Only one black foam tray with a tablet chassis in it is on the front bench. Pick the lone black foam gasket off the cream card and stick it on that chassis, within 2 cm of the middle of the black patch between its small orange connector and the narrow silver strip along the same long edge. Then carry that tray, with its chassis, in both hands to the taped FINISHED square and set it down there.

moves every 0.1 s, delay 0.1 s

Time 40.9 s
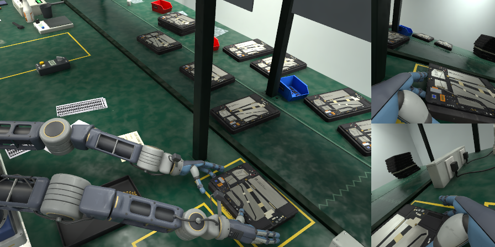C538 R550703392560538570573510432080t506491603i521611591m503617596r491580602e425659378 L520704429568542440438489422081t507507603i521389591m504382595r491421603e393678457

R497497489502501500500 L487497504498499500500
R490495483502501500500 L481496499
R483489480 L476489494499500500500e495486532
R477479481 L473480487
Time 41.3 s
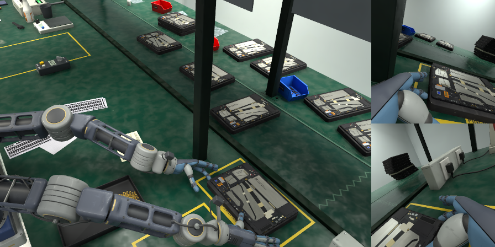C538 R547701386560537571572513432080t506491603i521611591m503617596r492575603e423656373 L512702429569540439439487422081t506507603i521389591m504382595r491424603e391671473

R473471481500499500500 L471472484499499500500
R470470479500498500500 L469470482500498500500
R468471477500496500500 L469470480500496500500
R467471476500494500500 L469471479500494500500e496478500
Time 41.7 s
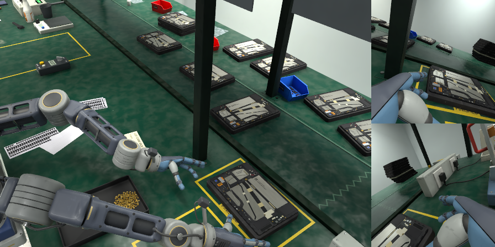C538 R537691378559536572573513433080t506491603i521611591m503617596r492575603e415644365 L502691423570540441441487421081t506507603i521389591m504382595r491424603e389663479

R468473477500493500500 L470474479500492500500e497482495
R471477480500493500500 L473477482500492500500
R477481483500495500500 L478480485500494500500
R483486488500496500500 L485486489500496500500
